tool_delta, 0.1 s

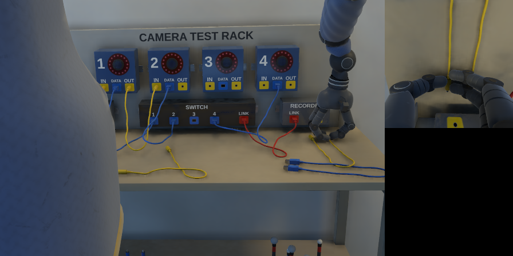R 430 486 1392, -7 99 12, -100 -7 -3, 3, tips 0 -15 159, 15 9 161, -15 12 161. Camera 1294, -1 30 95, 100 3 0

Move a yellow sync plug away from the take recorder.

R504501489500500500497t500519487i500485490m500482489
